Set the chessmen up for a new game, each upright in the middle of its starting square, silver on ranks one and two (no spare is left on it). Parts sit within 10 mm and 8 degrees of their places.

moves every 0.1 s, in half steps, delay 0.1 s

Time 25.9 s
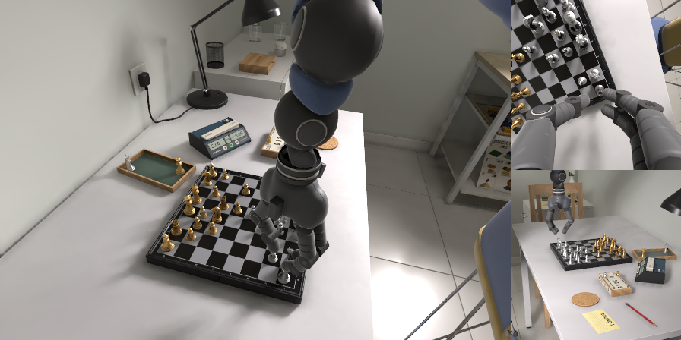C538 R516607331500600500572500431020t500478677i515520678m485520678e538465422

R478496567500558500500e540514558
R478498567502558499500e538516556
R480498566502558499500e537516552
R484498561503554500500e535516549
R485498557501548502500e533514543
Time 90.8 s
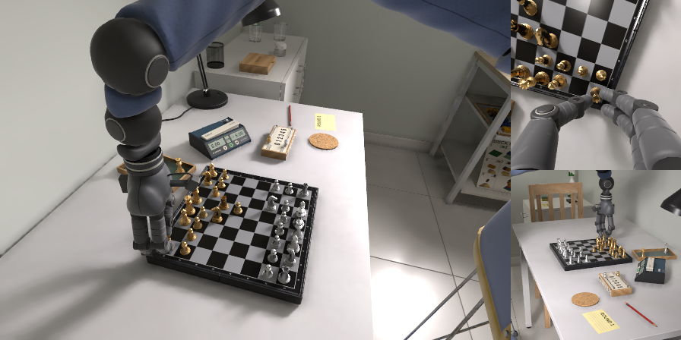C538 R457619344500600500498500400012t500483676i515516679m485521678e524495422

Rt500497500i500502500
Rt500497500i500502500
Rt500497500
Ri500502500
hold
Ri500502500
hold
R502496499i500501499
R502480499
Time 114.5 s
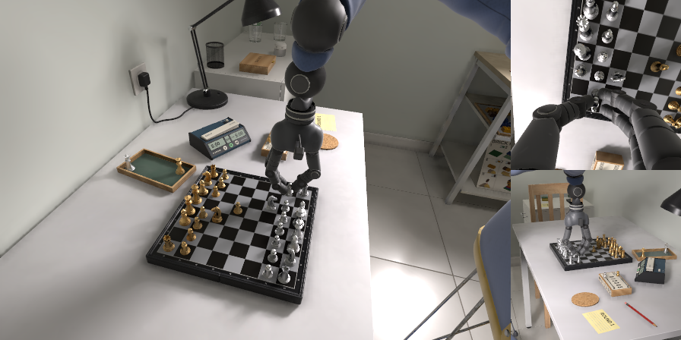C538 R525616384500600500401500512008t500485676i515513678m485519678e577493470

hold
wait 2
R502506499
R502514499
R500518497
R500518497e496510501
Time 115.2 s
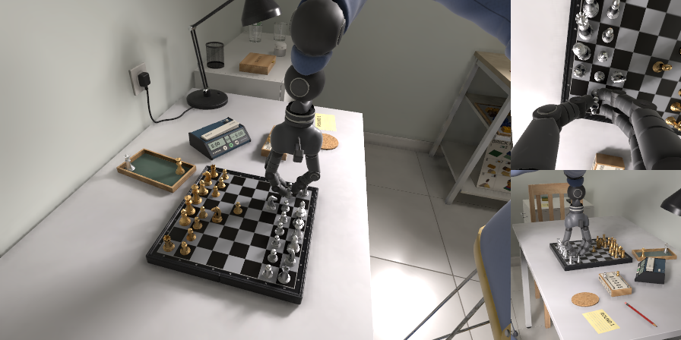C538 R525618384500600500401500512008t500485676i515513678m485519678e577495470

R500512497
R502506499
hold
Rt500501500i500499500
hold
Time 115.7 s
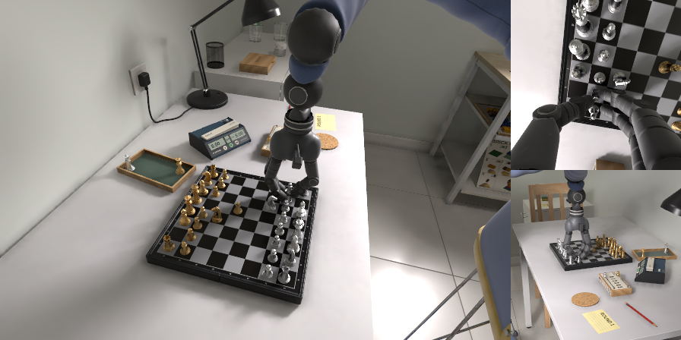C538 R525621384500600500401500512008t500485676i515513678m485519678e576496470

Rt500502500
Rt500498500i500502500
Rt500498499
Ri500502500
Rt500498500i500502500
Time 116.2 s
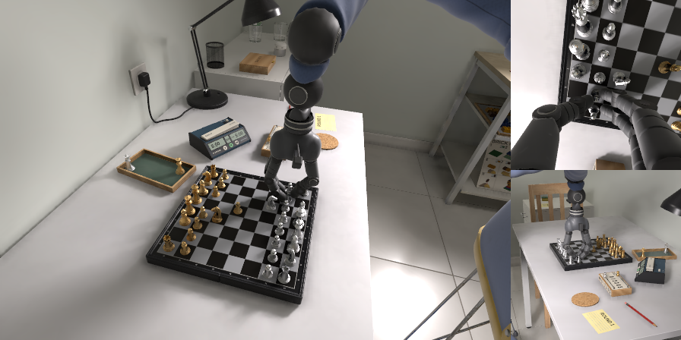C538 R525621384500600500401500512010t500484676i515515678m485519678e576496470

Rt500496501
Ri500502500
hold
Rt500499500i500502500
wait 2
R499478496500496500500
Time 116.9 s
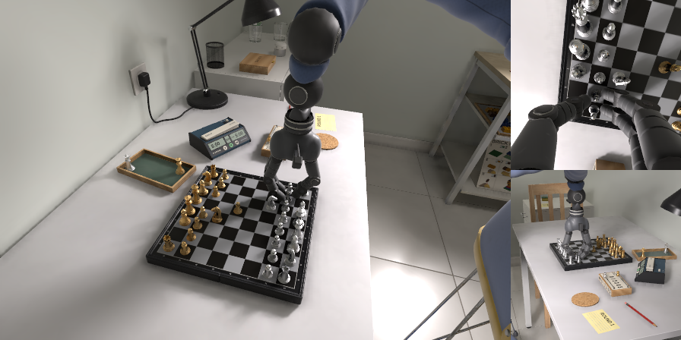C538 R525621384500600500401500512016t500480677i515518679m485519678e576496470

R496456495500490500500
R492438493500474500500
R486432488500456500500e510458490
R479450486500442500500e498462484
R476474485502436499500
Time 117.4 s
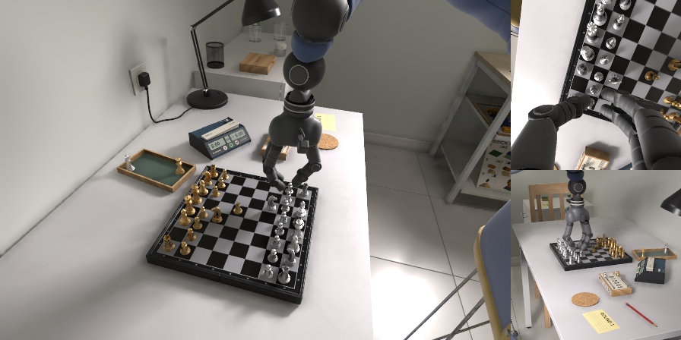C538 R523609383500600500400500493016t500480677i515518679m485519678e578489469

R476490485502434499500
R478496484500434500500
R481498482500434500500e483496491
R481498482500434500500e483490488
R479496483500436500500
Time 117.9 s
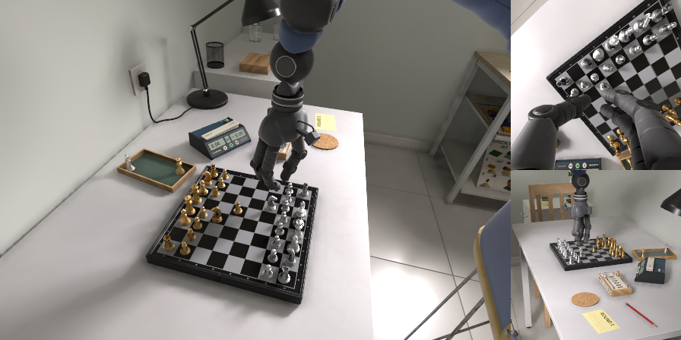C538 R516606379500600500424500435016t500480677i515518679m485519678e572485464

R482498483500440500500
R487498487500454500500
R492498493500470500500
R496498495500486500500
R500500497
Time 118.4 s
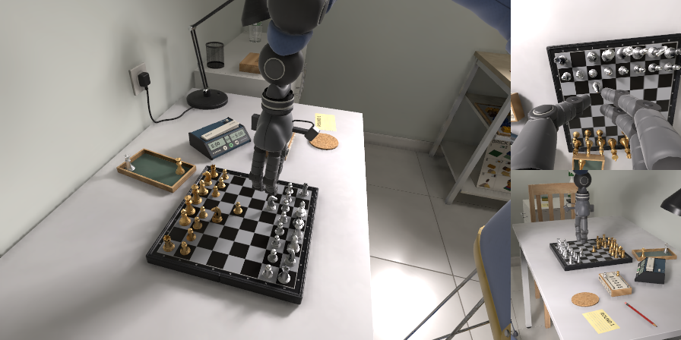C538 R512606376500600500462500407016t500480677i515518679m485519678e567483461

hold
hold
hold
R502500496500506500500
R505502496500512500500e504502505
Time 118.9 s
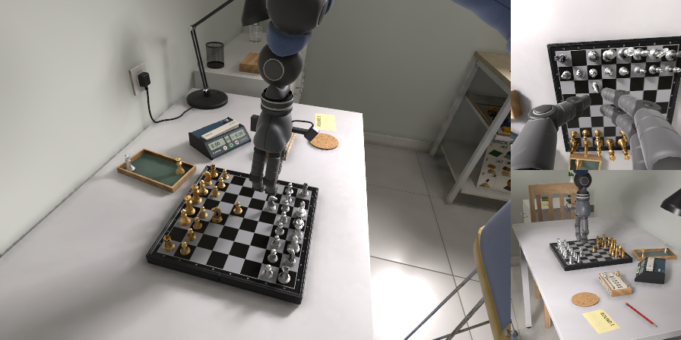C538 R512607376500600500463500407016t500480677i515518679m485519678e567484461

R503510498501512502500
R503518498501508502500
R503530498500504500500
R500536497
R500536497
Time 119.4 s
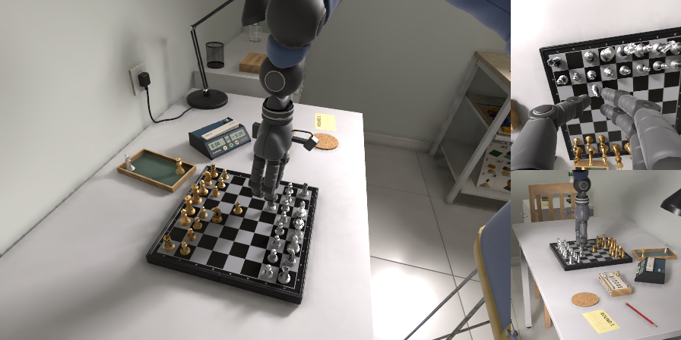C538 R512612376500600500456500410016t500480677i515518679m485519678e565486461

R502528499
R503516498
R502508499
hold
hold
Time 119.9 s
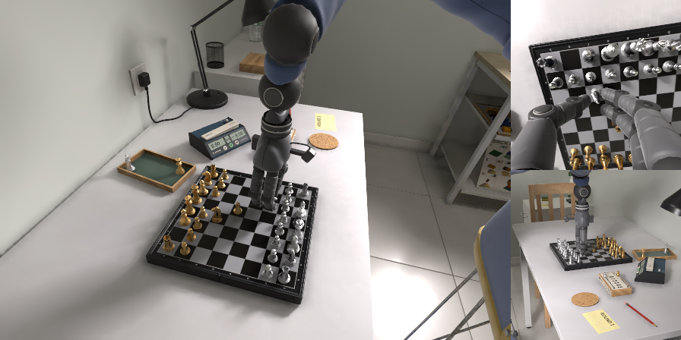C538 R512619376500600500456500410016t500480677i515518679m485519678e563491461

hold
Rt500502501i500498501
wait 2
Rt500503500i500497500
Rt500504499i500496499
Rt500504499i500496499
Rt500504499i500496499
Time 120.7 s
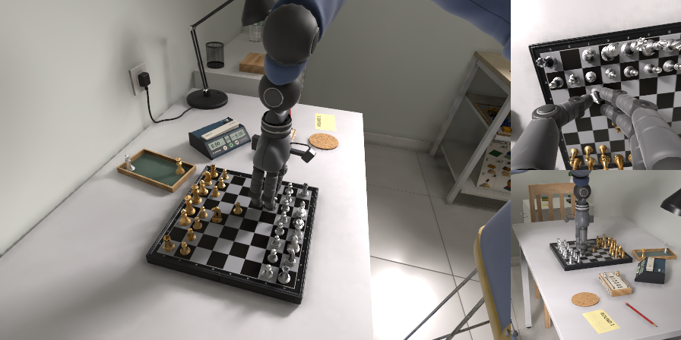C538 R512619376500600500456500410010t500484677i515515679m485519678e563492461

Ri500497499
hold
Rt500502500i500497499
Rt500503500i500496499
hold
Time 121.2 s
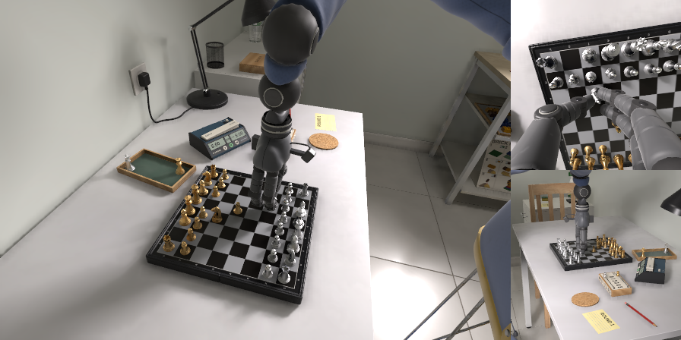C538 R512619376500600500456500410005t500487677i515512678m485519678e563492461

R502496496
R502484496500496500500t500502499e508488501
R503470498500488500500i500496498
R509458498500474500500
R514456499500458500500
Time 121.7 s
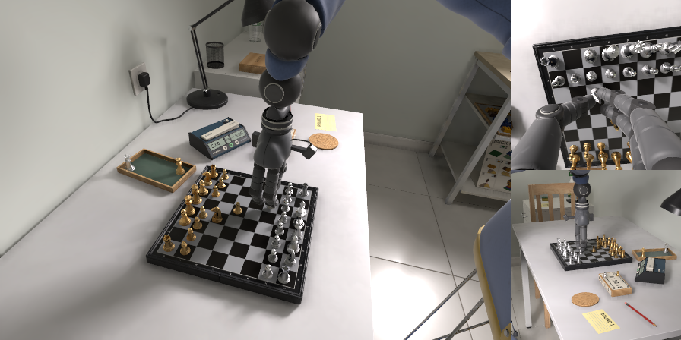C538 R513616376500600500460500408004t500488677i515512679m485519678e564489461

R516466498500446500500e522478506
R518482497500438500500e515484503
R519492498500436500500e514492505
R520496500500438497500
R522498499500438497500
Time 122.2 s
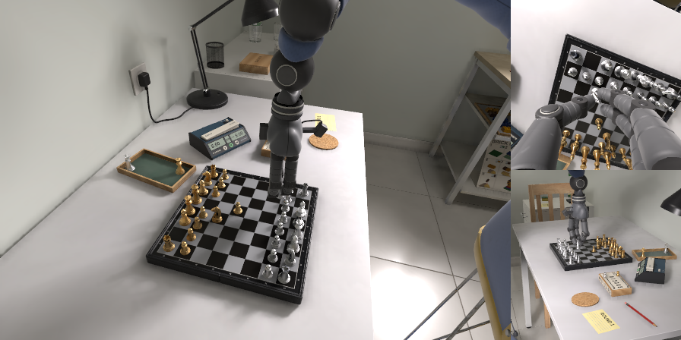C538 R517609376499600500510500401004t500488677i515511678m485519678e569483462

R522498499500436500500
R522496499500436500500e517496509
R522496499500438500500e516496508
R523498497500438500500e515502509
R524498499500438500500e516502511
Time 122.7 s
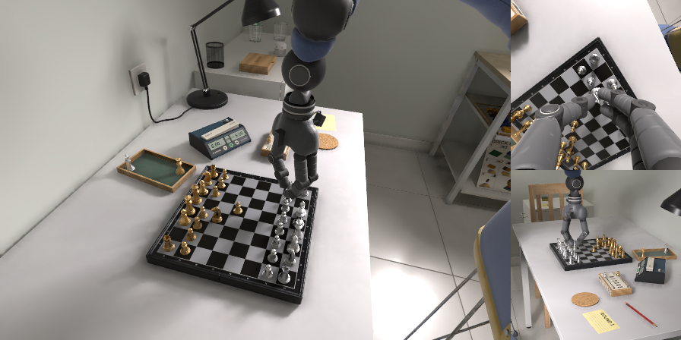C538 R523609376500600500565500424004t500488677i515511678m485519678e572482463

R523498500500436500500e517500509
R523498500500436500500e519502511
R524498499500438500500e519502511
R524498502500438500500
R522504503500442500500
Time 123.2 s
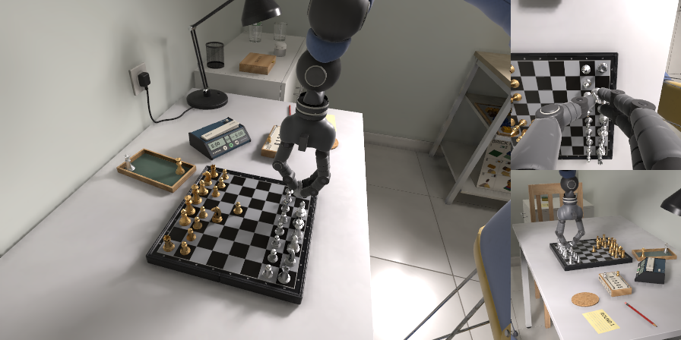C538 R529609377500600500596500474004t500488677i515511678m485519678e576481465

R518512501499448498500
R514516499502464499500
R509516498502480499500
R506512498500492500500e502510506
R502506499e506504505
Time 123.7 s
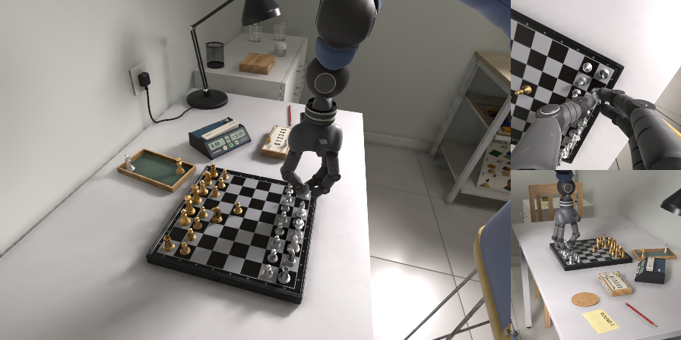C538 R533612378500600500599500514004t500488677i515511678m485519678e576484466

hold
hold
hold
hold
R502506499500498500500
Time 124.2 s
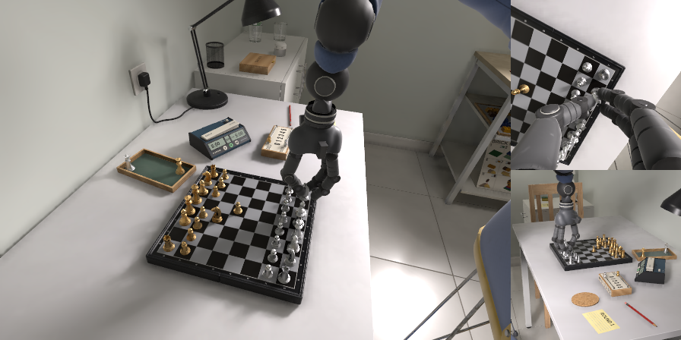C538 R533613378500600500599500515004t500488677i515511678m485519678e576484466

R503514500
R503518500
R502516499
R500512497
R500506497
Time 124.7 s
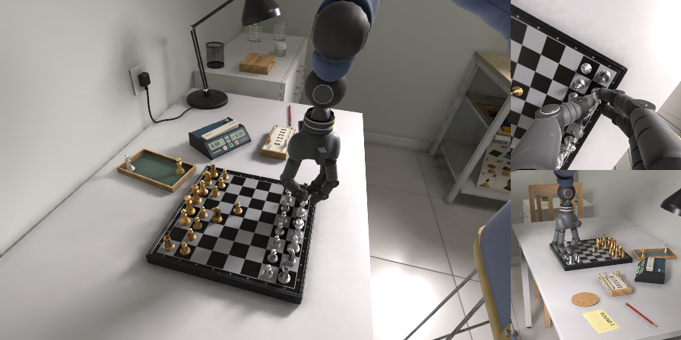C538 R533618378500600500599500516004t500488677i515511678m485519678e575487467

hold
hold
Rt500498500i500502500
hold
Ri500502500
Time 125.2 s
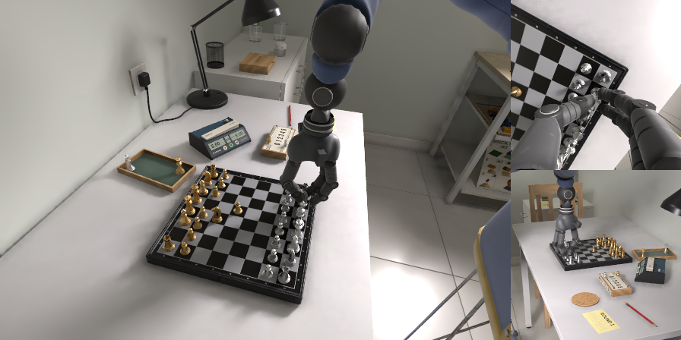C538 R533618378500600500599500516006t500487677i515512678m485519678e575488467

Rt500498500i500502500
hold
Rt500498500i500502500
Rt500498499i500502500
Rt500498499
Rt500497500i500502500
Rt500497500i500502500
Ri500502500
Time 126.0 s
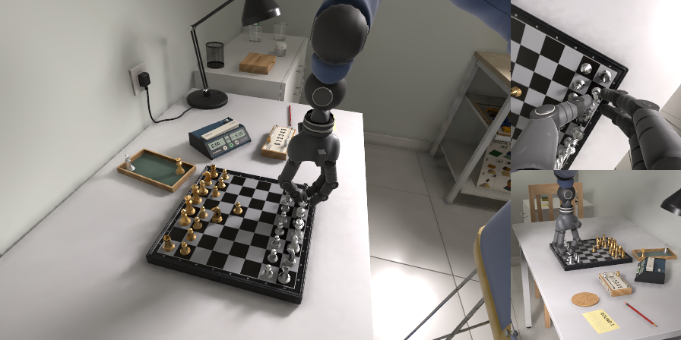C538 R533618378500600500599500516013t500482676i515517678m485519678e575488467

hold
R500496497
R500482497
R500464497
R495448496500498500500
R485444494500494500500e517462492
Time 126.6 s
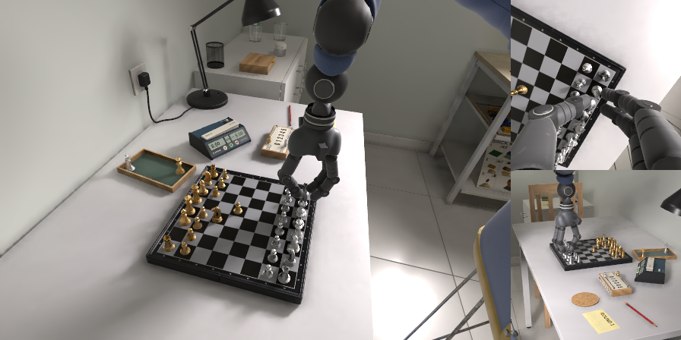C538 R533613378500600500599500516015t500480676i515518678m485519678e576486467

R461460489500486500500e494468482
R439478484500476500500e470488478
R424492483502470499500e453502475
R418496482500468500500e452498471
R417498481500468500500
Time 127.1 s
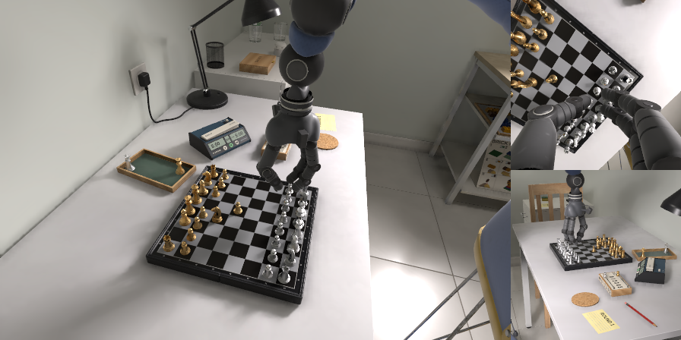C538 R519606375501600500594499535015t500480676i515518678m485519678e571479461

R418496482501468502500
R423498481500468503500
R429498484500472503500
R450498488500480503500
R471496492500488503500
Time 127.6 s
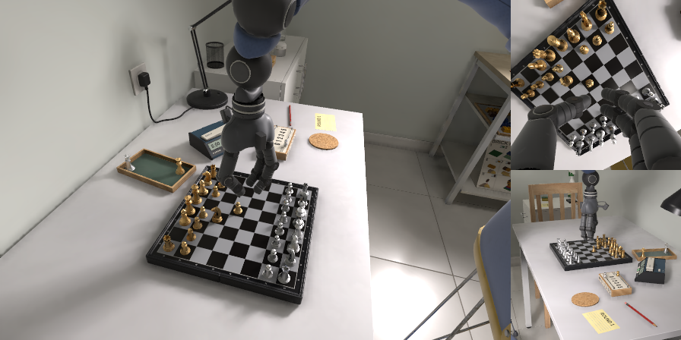C538 R497606371501600500580499560015t500480676i515518678m485519678e558479452

R489498496
R499500498
R502502499500500500500
Re499498498
R500498497
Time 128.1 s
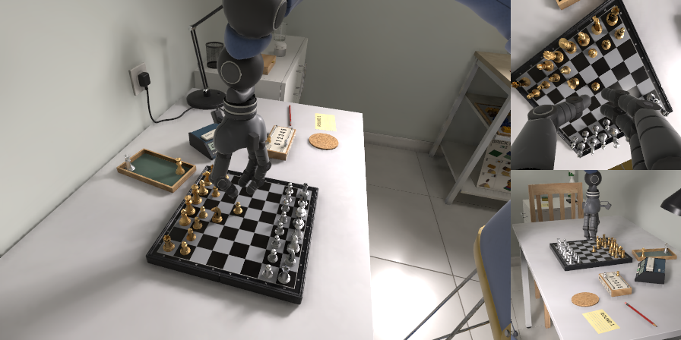C538 R495607371500600500578500563015t500480676i515518678m485519678e556479450

hold
R500498497
R500510497
R502524496
R502540496
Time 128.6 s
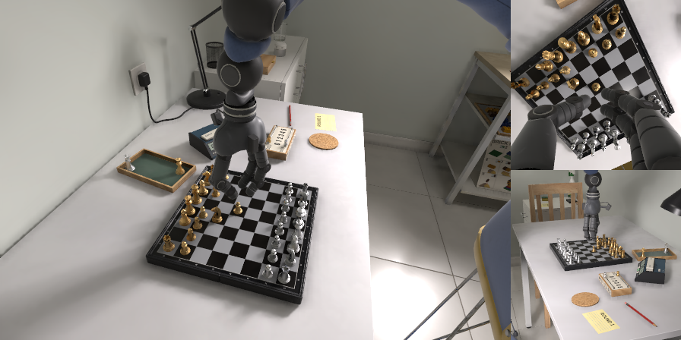C538 R495609370500600500578500563015t500480676i515518678m485519678e555479450

R502546496
R502542499
R502534499
R502522499501500502500
R503510498
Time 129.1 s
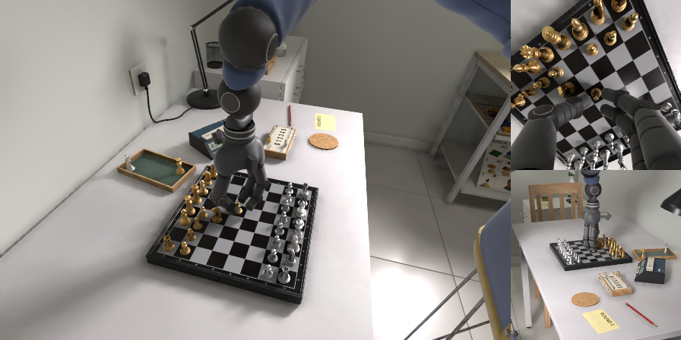C538 R495620370500600500578500563015t500480676i515518678m485519678e551486450

R502502496
R500498497
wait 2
Rt500502501i500498501m500498500
hold
Ri500498500
Rt500503500i500496499
Rt500504499
Ri500497499
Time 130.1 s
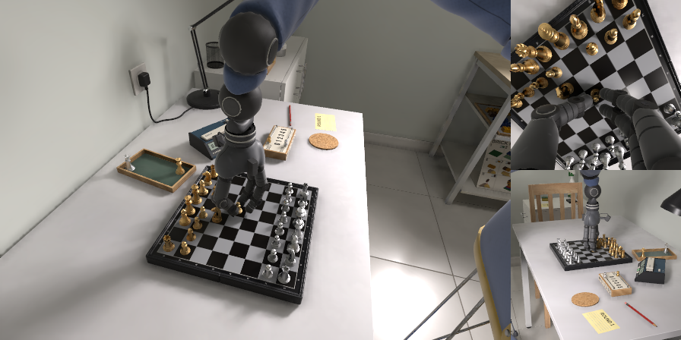C538 R495621370500600500578500563010t500483677i515515679m485517678e550488450

hold
Ri500498500
Rt500501500
Rt500502500
Rt500503500
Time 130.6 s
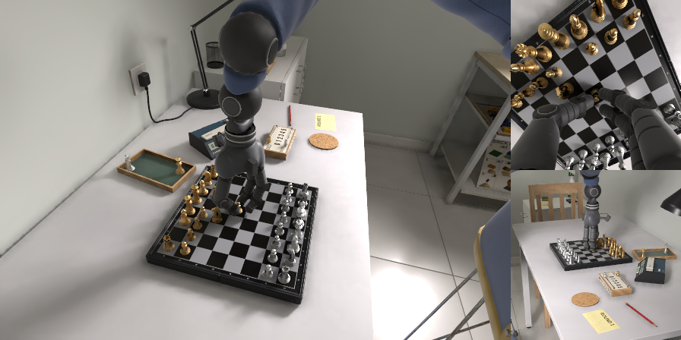C538 R495621370500600500578500563007t500485677i515513679m485517678e550488450

hold
hold
R500488497t500501499
R499478498t500500499e507486500
R490468503500502500500
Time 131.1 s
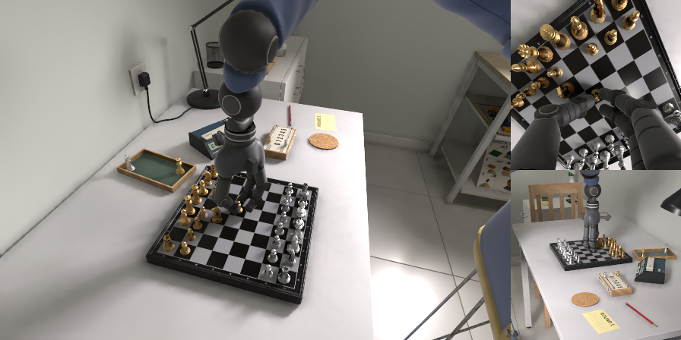C538 R495619370500600500578500563006t500486677i515514679m485517678e551487450

R478466504500504500500
R460474510500508500500
R449486516502510499500
R449494516502510499500t500500501
R454496513500508500500e487504490
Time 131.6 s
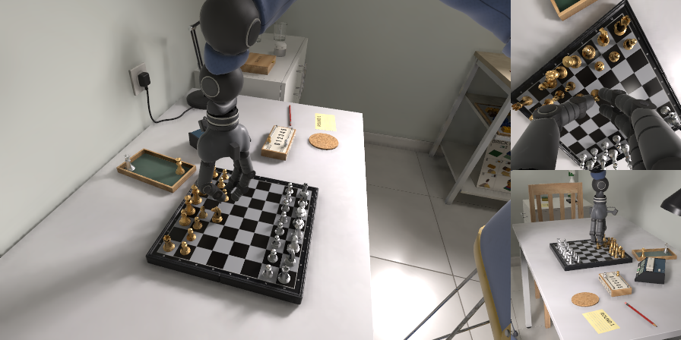C538 R485614374500600500582500558007t500486676i515514679m485517678e551484449

R469498509501506502500
R482498503501504502500t500501500
R493500500t500502499
Rt500502498
hold
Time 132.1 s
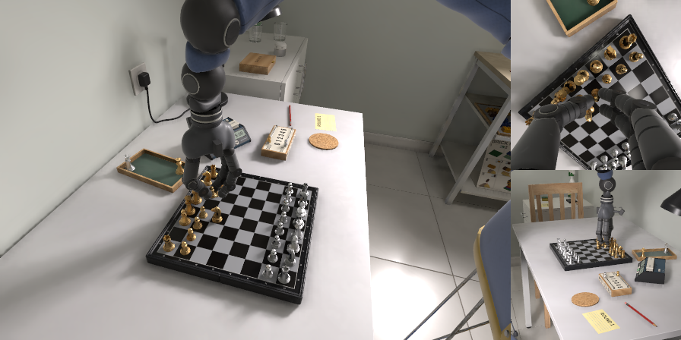C538 R479614376500600500584500554007t500486677i515513679m485517678e548484447

hold
hold
R500508497
R503520498
R503526498
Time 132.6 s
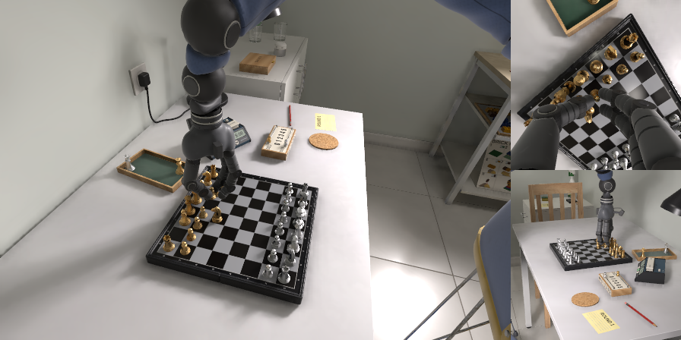C538 R479616376500600500584500554006t500486676i515514679m485517678e548485447

R502526499
R500518497
R500508497
hold
hold
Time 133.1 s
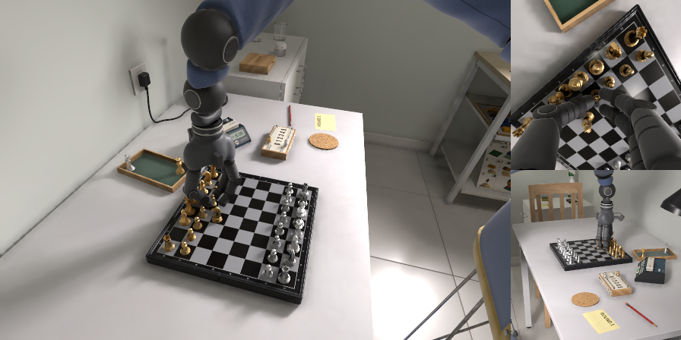C538 R479621376500600500584500554006t500486676i515513679m485517678e546489447

Rt500497500i500502500
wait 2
Ri500502500
Rt500499500
hold
Rt500499501
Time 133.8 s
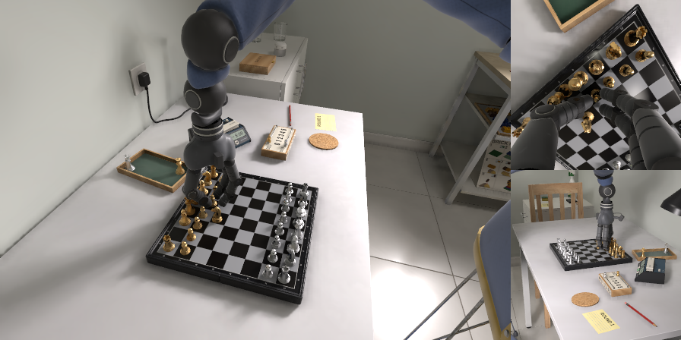C538 R479621376500600500584500554012t500482677i515516678m485517678e546489447

Ri500500499
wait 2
R500478497
R502456496
R506436485500496500500e514462495
R509432473500492500500e510456487
R514450456500486500500
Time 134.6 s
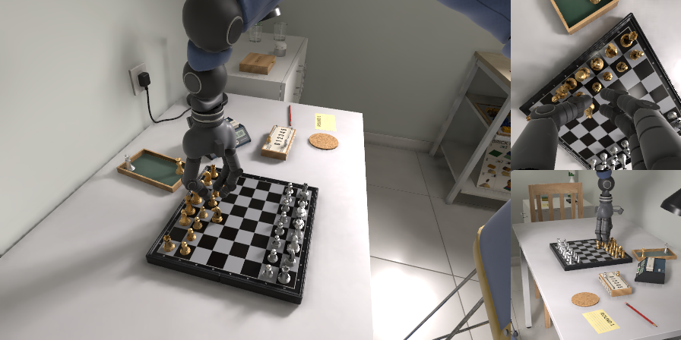C538 R480611374500600500583500556012t500482677i515516678m485517678e548484446

R520476447500482500500
R515490453500486500500
R508496468500492500500
R506500485
R504500495499498498500
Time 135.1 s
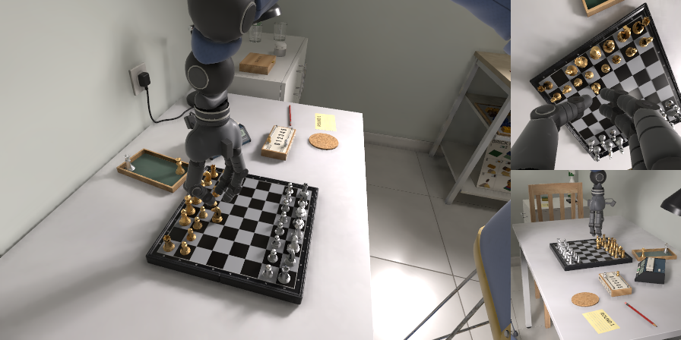C538 R483606363499600500576500565012t500482677i515516678m485517678e547478442

hold
hold
R500510497t500498500i500502500m500502500
R500522497
R502532499
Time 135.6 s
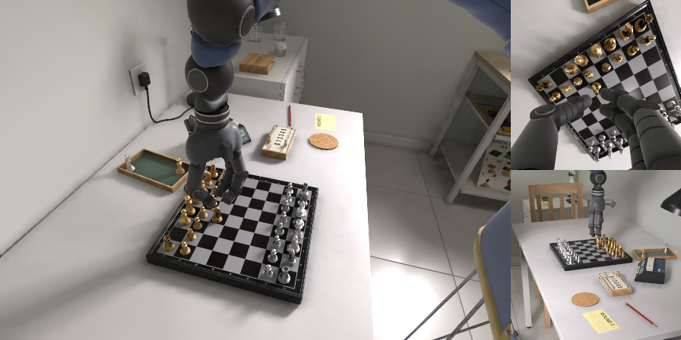C538 R483608363500600500575500566013t500481677i515517678m485518678e546479442

R503538498
R503536498
R500528497501500502500e490518500
R500516497e493508498
R502508496
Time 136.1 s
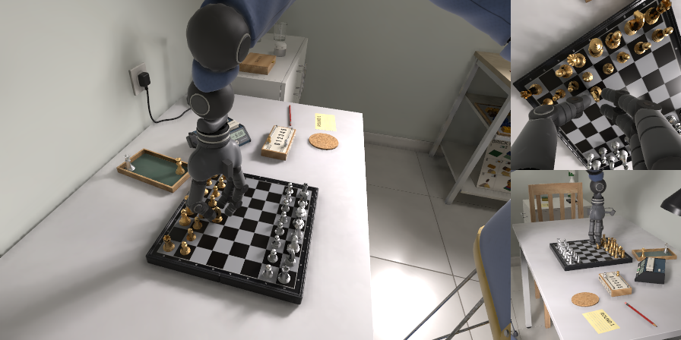C538 R483618363500600500576500566015t500480677i515518678m485519678e543485442

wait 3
Rt500502501i500498501m500498500
hold
Rt500503500
Rt500504499i500498500
Rt500504499i500497500
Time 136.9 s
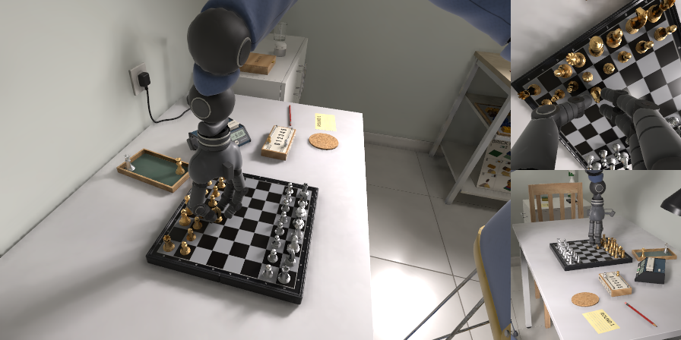C538 R483619363500600500576500566012t500482678i515517679m485517678e542485441

Rt500504499
Ri500497500
Rt500502500i500497499
Ri500497499
Ri500497499
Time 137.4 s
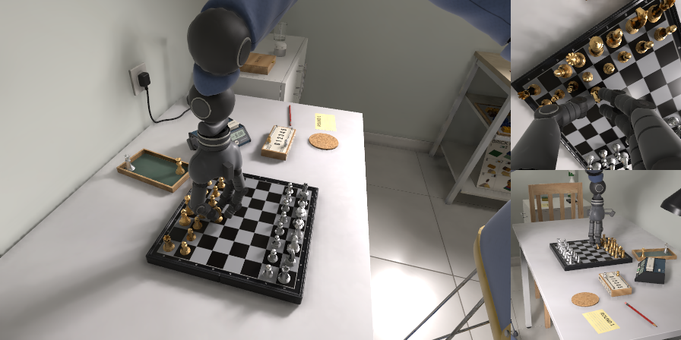C538 R483619363500600500576500566005t500487677i515513679m485517678e542485441

Rt500502500i500497499
Rt500502499i500497499
R502496499t500503499i500497499
R499484498500502500500
R496470495500506500500t500502499
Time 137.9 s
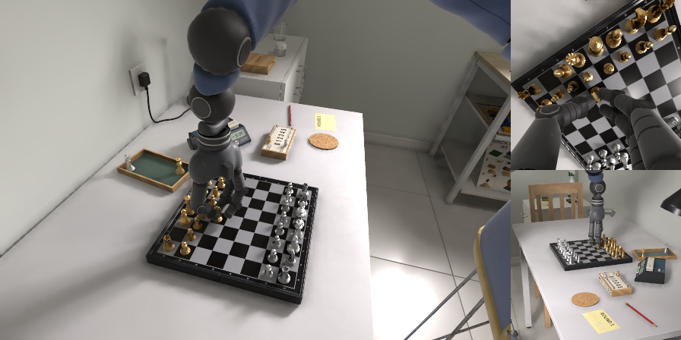C538 R483618363500600500576500565003t500488677i515512678m485517678e543485441

R487458490502512499500
R478454484502520499500
R469466479500532500500
R460482475500540500500
R456492473500542500500
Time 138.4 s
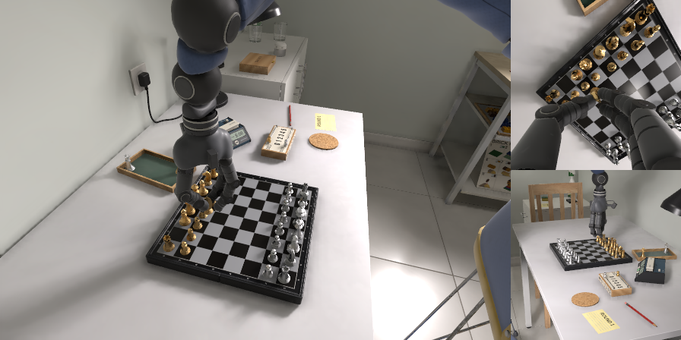C538 R477609360500600500587500549003t500489676i515512678m485517678e542482439

R455496471501544502500e468512469
R456500473501544502500e468512469
R458500475501542502500
R464504480500536500500
R474512482500528500500
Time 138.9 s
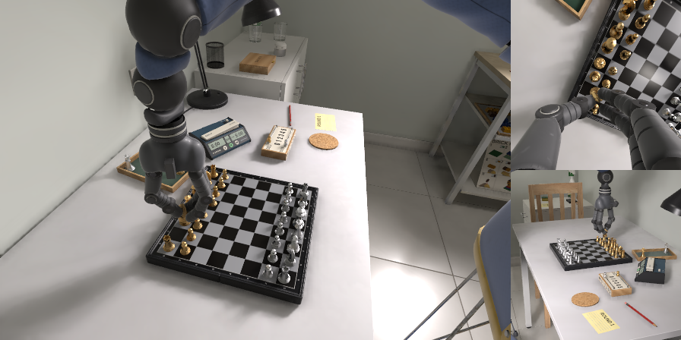C538 R465609353500600500599500510003t500489676i515512678m485517678e533485430

R483518488501518502500
R491516492501510502500
R499510496
R502504499
R502500499
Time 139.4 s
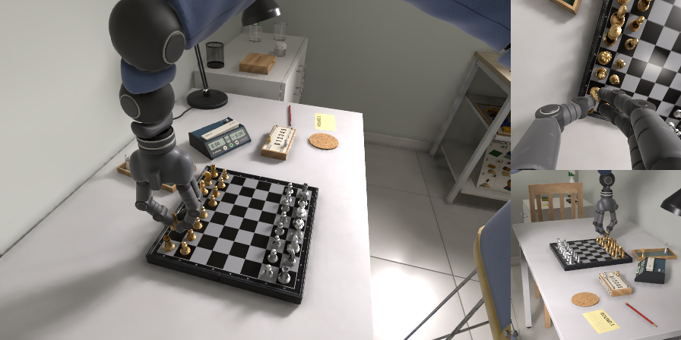C538 R462613351500600500600500498003t500489676i515512678m485517678e529489427

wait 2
R500506497
R500516497
R502520499
R502518499
R500512497
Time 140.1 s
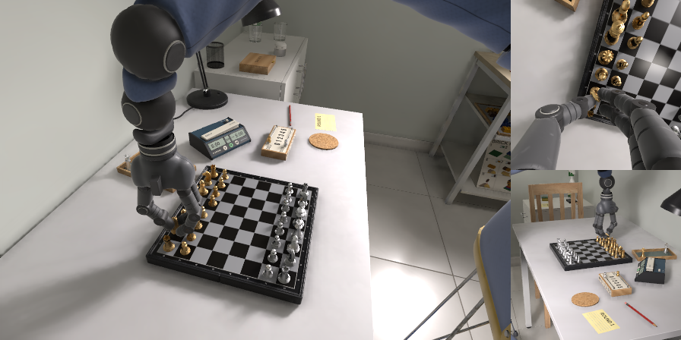C538 R462617351500600500600500498003t500489676i515512678m485517678e528492428

R500506497
hold
Rt500499501
Rt500498501
Rt500498501
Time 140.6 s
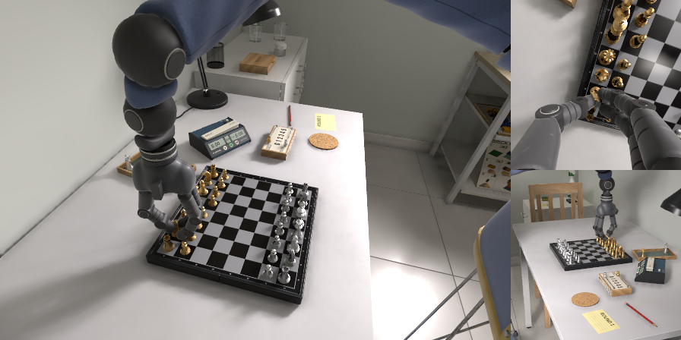C538 R462619351500600500600500498003t500488677i515512678m485517678e528493428

Rt500498499i500502500
hold
Rt500498499
Rt500497500i500502500
Rt500496501i500502500
